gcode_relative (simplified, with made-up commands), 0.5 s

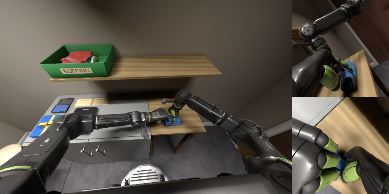R 409 -215 832, -60 -1 -80, 80 8 -60, 5, tips 15 32 124, 16 60 124, 7 45 63, -11 43 56, -22 42 51. L 397 -173 873, 13 -60 -79, -14 78 -61, 0, tips 21 -45 81, 17 -48 124, 6 -43 74, -10 -40 66, -22 -39 60. Base. Camera 102 -8 1441, 66 -5 -75, -8 -100 0

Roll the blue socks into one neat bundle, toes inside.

T1 G91 G1 X0.0 Y0.0 Z0.0 A0.0 B0.0 C0.0 S0.0
T2 G91 G1 X5.0 Y-2.9 Z-17.9
